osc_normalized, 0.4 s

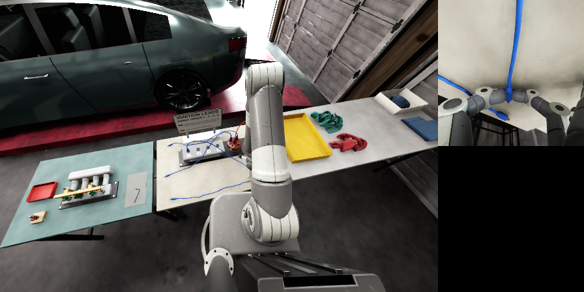R 382 -106 733, -12 -28 -95, 83 -55 6, 6, tips 0 -19 156, 30 127 155, 0 10 160, -30 125 157. Base. Camera 9 155 1653, 54 -2 -84, -3 -100 0

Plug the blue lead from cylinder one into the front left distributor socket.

[0.001, 0.001, 0.030, 0.000, 0.000, 0.000, 1.00, 0.000, 0.000, 0.000, 0.000, 0.000, 0.000, 0.000, 0.000, 0.000, 0.000, 0.000, 0.000, 0.000, 0.000, 0.000]
